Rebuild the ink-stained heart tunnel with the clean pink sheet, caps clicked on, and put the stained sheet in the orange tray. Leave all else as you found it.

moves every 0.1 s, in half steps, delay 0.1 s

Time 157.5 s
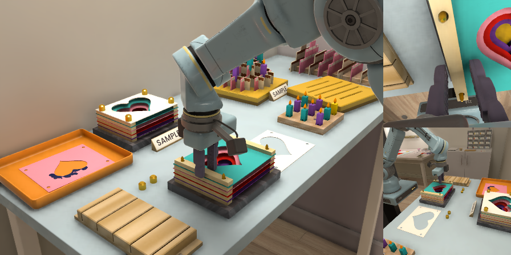C524 R500597413500600500565500576024e542511351

R514462523500484500500
R526476543500470500500
R533488552500464500500
R533496550500462500500
R533500552500462500500
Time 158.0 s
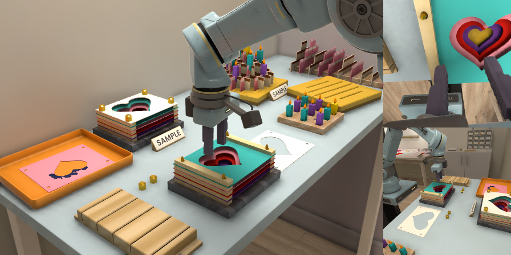C524 R505589422500600500547500588039e547511358

R531502551500462500500
R530500549500462500500
R531500547500462500500
R531500547500462500500
R528500548500462500500
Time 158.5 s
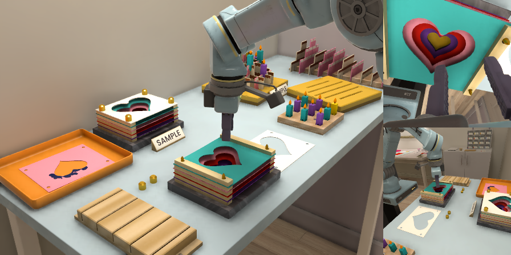C524 R514589436500600500511500599039e551514368

R528500548500462500500
R531500547500462500500
R531500547502462501500
R530502549500462500500
R528500548500462500500
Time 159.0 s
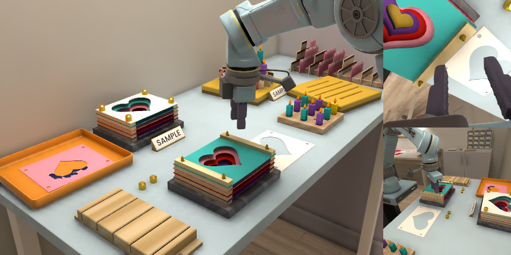C524 R522589449500600500475500597039e556518378

R530502549500462500500
R531504547500462500500e512522535
R532510550500462500500
R531520551502462501500
R533536552500464500500
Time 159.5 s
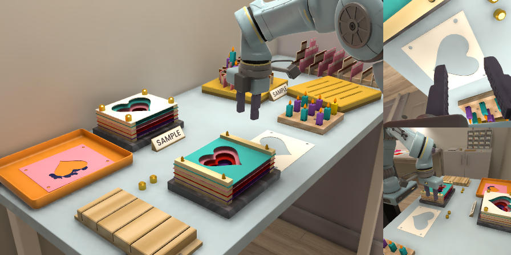C524 R530591463500600500442500582039e560525389

R529560546500468500500
R522580537500474500500
R512572522500484500500
R507554509
R502528501502498501500
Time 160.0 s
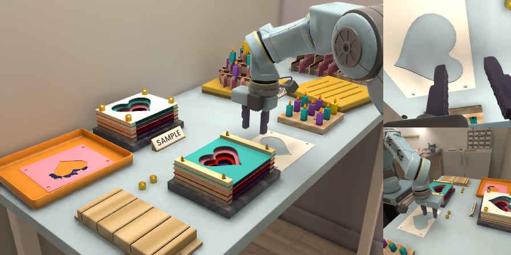C524 R536608473500600499425500566039e562534399

hold
hold
hold
R500508500
R500516500
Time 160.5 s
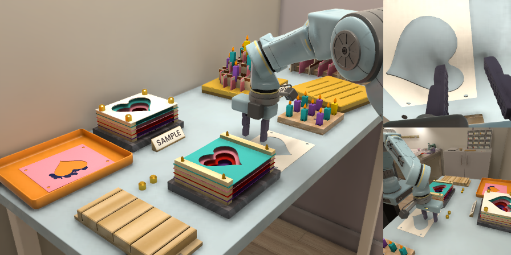C524 R536610473500600500424500565039e562534399

R500518500
R500512500
hold
R499502502500500500485
hold
